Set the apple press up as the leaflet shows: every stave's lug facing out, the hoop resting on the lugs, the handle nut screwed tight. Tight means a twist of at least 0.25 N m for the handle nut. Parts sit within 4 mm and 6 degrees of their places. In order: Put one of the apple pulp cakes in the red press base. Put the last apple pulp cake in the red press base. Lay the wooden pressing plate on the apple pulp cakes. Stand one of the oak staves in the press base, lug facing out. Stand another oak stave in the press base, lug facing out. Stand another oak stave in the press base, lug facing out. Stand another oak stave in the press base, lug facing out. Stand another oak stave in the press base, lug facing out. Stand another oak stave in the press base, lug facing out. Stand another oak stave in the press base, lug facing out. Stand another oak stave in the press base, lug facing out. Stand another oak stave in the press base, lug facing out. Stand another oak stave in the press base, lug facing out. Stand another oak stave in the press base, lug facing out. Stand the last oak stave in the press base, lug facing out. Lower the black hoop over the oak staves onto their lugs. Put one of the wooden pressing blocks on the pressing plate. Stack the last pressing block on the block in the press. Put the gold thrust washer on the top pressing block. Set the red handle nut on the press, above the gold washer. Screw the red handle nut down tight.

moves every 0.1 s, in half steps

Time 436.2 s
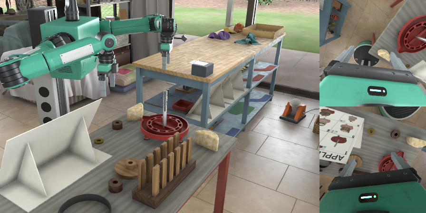C524 R446627569500600500517500598110e365595528 L511628662500600501483501401110e497585753

R497498503500500500466 L497498503
R504490517500494500500 L500484518
R514480537500482503500 L504462539
R523488563501472506500 L508456572
R529512581499466507500 L511466597
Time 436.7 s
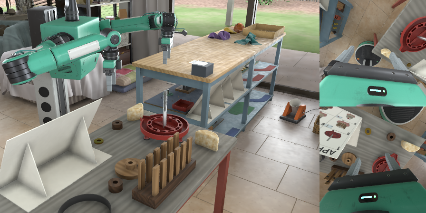C524 R450626578498600500503500600076e373590528 L513622672500600501483501401110e497583760

R533532589499464507500 L514480612
R533540586501464506500e595464511 L514488612e478498596
R532544581501464506500e597466518 L512494611500500500500
R530546579499466504500 L512496611
R531548582499464504500 L512500614
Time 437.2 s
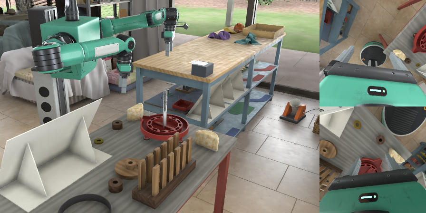C524 R458638600492600497471500596076e398581532 L517620701500600500483500401110e491584786

R532550581498464506500 L512502614
R533550579498464506500e612488546 L514502612
R532550578498466506500 L514502612500500500500
R530550579497464503500 L514502612e451512579
R530550577497464503500 L512502611e450506570
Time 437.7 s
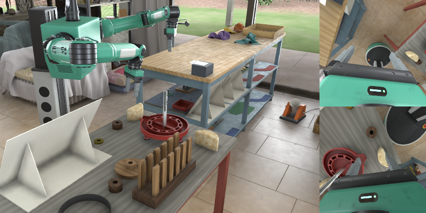C524 R467651621488599491441500581076e427579544 L521621731500600500483500402110e479588809

R530550577496464505500 L512502611
R533550576496466505500 L514502612
R531544572497466503500 L515500608
R526538563497468503500 L513498601
R518526544497476500500e548506552 L505496569
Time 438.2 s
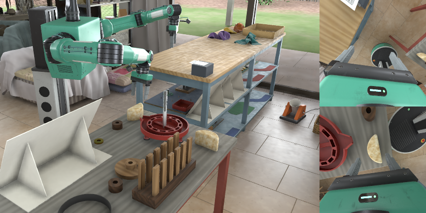C524 R476663639488598484419500559076e450584562 L524621759500600500483500401110e465591825

R510514526e529504534 L500496531
R504504511e511500515
Re503506503
R498500499500500500500
hold
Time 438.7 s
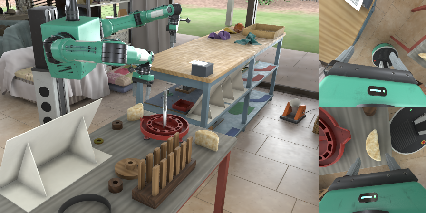C524 R477665642488598483418500557076e454585567 L524621761500600500483500402110e463591826

hold
hold
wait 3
R497498497 L497496497
L495494496
R497498497
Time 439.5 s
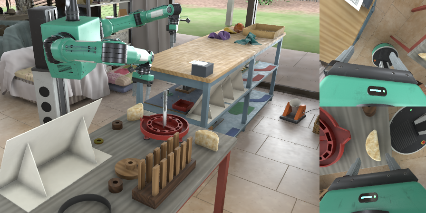C524 R477665642488598483418500557076e454585567 L524621761500600500483500401110e463591826

hold
hold
R494520498
R491544495
R491562495502498501500
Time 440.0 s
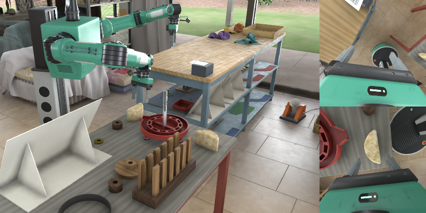C524 R476671641488598483418500557076e454587567 L524621761500600500483500401110e463591826

R495564496
R497554497
R498540499e508516509
R498522499e505508507 L497498500
R497508500
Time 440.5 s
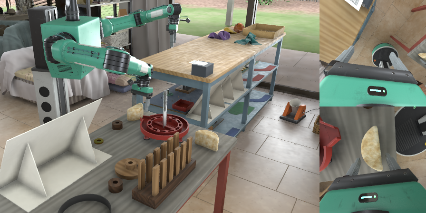C524 R476682641488598483417500556076e456594568 L524621761500600500483500401110e463591826

hold
R498498499
hold
hold
R498498499500500500460
R498498499500500500460
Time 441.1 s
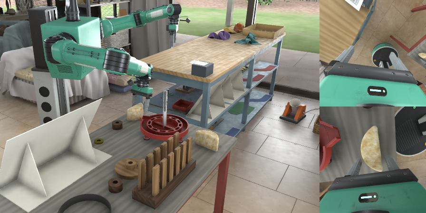C524 R476682641488598483417499556071e456594568 L524621761500600500483500401110e463591826

R498498499500500500460
R498500499500500500460
R498494499500502500490
R498466496500508500490
R501432493500516500490
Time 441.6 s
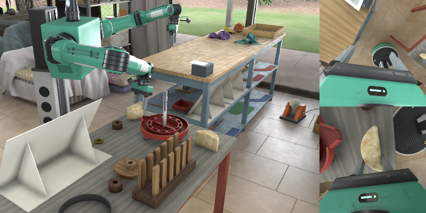C524 R476680641487598484419499558050e455593567 L524621761500600500483500401110e463591826

R506408484498528499500
R509398474498536499500
R515396460500540500500e461448465
R518402453500540500500e460454467
R522408448500538500500e459458468
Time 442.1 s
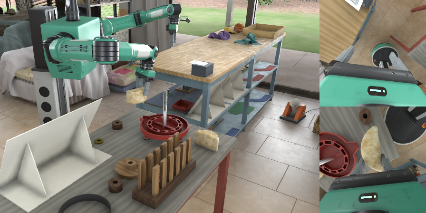C524 R479653632483598489444500583050e446581559 L524621761500600500483500401110e463591826

R523408447500538500500e460464473
R524410442500540500500e459470471
R525414438500540500500e461470475
R528418435499540502500
R528422435499540502500
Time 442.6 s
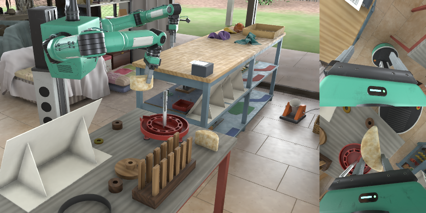C524 R487630616480598496477499597050e435572551 L524621761500600500483500401110e463591826

R530426432498540499500
R533428426498540499500
R534436421500540500500e478482492
R536444416500540500500e482486493
R538462412498538499500e488492495
